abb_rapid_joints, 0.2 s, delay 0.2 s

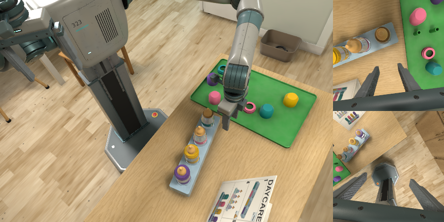R joints 135 49 -84 128 -42 100 -64, 339 -217 545, 0 0 -100, -50 -87 -1, 128. L joints 88 35 -100 94 87 -78 -109, 639 194 149, 0 0 -100, -20 98 0, 55. Torso joints 856. Base. Camera 946 -227 998, -51 26 -82, 63 76 -14
T_ROB_R: MoveAbsJ [134.7,48.9,-84.1,128.1,-42.0,100.5,-64.4], vmax, fine, tool0;
T_ROB_R: g_MoveTo 128.0;
T_ROB_L: MoveAbsJ [87.5,35.5,-100.3,94.1,87.1,-78.1,-109.1], vmax, fine, tool0;
T_ROB_L: g_MoveTo 55.2;
Set_torso [855.5];
Set_base [0.0,0.0,0.0];

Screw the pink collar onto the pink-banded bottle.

T_ROB_R: MoveAbsJ [134.6,49.0,-84.2,128.3,-42.1,100.3,-64.3], vmax, fine, tool0;
T_ROB_L: MoveAbsJ [85.3,42.4,-100.5,95.1,85.2,-76.3,-92.9], vmax, fine, tool0;
Set_torso [856.6];
Set_base [0.1,-0.1,0.0];
